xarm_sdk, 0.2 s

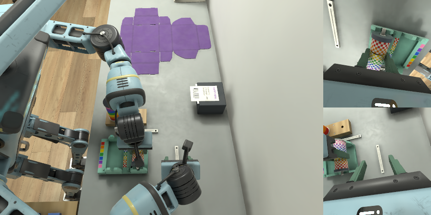R 624 -175 116, 0 58 -81, 100 0 0, 64. L 484 -123 74, 0 3 -100, -100 0 0, 41. Base. Camera 574 -431 882, 0 52 -85, 100 -1 -1
right.set_servo_cartesian([624.4, -174.5, 116.2, 179.8, -35.6, 90.3])
right.set_gripper_position(497)
left.set_servo_cartesian([484.5, -122.7, 73.7, -179.8, 1.6, -90.2])
left.set_gripper_position(316)
base.move(0.0, 0.0, 0.0)

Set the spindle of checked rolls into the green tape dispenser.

right.set_servo_cartesian([624.1, -174.5, 116.7, 179.7, -35.6, 90.3])
left.set_servo_cartesian([484.5, -124.1, 59.7, -179.9, 3.6, -90.2])
left.set_gripper_position(229)
base.move(0.0, -0.1, 0.0)
